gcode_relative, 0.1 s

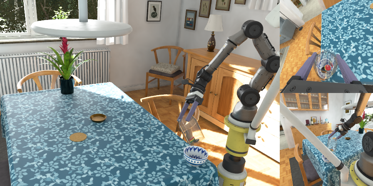R 280 194 198, 27 67 -70, 52 -71 -47, 67. Camera 221 1276 722, 23 -91 -36, -96 -26 5

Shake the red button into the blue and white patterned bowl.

G91 G1 X-21.0 Y8.9 Z-1.8 A0.2 B2.3 C0.4 S56.9
